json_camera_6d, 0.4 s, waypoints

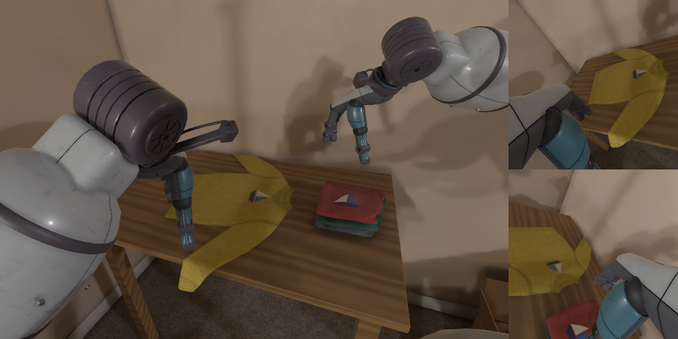R 228 -60 661, 5 88 48, -33 -43 84, 119, tips 21 -14 152, 30 130 154, 6 130 155. L -132 81 484, 5 88 48, 33 43 -84, 119, tips 22 14 152, 30 -130 154, 6 -130 154. Base. Camera 551, -5 -88 -48
{"right": {"position": [0.228, -0.060, 0.661], "rotation": [-0.941, 0.204, -0.269, -0.334, -0.433, 0.837], "gripper": 0.119, "thumb": [0.021, -0.014, 0.152], "index": [0.030, 0.130, 0.154], "middle": [0.006, 0.130, 0.155]}, "left": {"position": [-0.132, 0.081, 0.484], "rotation": [0.941, -0.205, 0.269, 0.334, 0.433, -0.837], "gripper": 0.119, "thumb": [0.022, 0.014, 0.152], "index": [0.030, -0.130, 0.154], "middle": [0.006, -0.130, 0.154]}, "base": [0.000, 0.000, 0.000]}

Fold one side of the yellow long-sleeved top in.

{"right": {"position": [0.228, -0.060, 0.661], "rotation": [-0.941, 0.204, -0.269, -0.334, -0.433, 0.837], "gripper": 0.119, "thumb": [0.021, -0.014, 0.152], "index": [0.030, 0.130, 0.154], "middle": [0.006, 0.130, 0.155]}, "left": {"position": [-0.132, 0.081, 0.484], "rotation": [0.941, -0.204, 0.270, 0.334, 0.433, -0.837], "gripper": 0.119, "thumb": [0.022, 0.014, 0.152], "index": [0.030, -0.130, 0.154], "middle": [0.006, -0.130, 0.154]}, "base": [0.000, 0.017, -0.016]}
